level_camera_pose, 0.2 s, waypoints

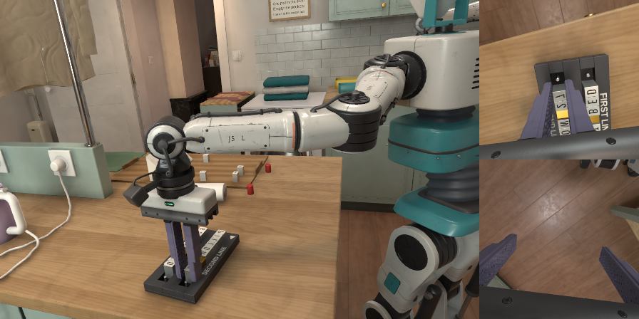R 699 259 1364, 0 100 0, -89 0 -46, 128. L -127 396 514, 0 100 -1, -92 0 39, 19. Base. Camera 433, -3 34 94, 100 8 0
R675565591500600500411500454128 L468599379500600499408500539019 B500500500

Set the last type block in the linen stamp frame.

L468599379500600500408500539030
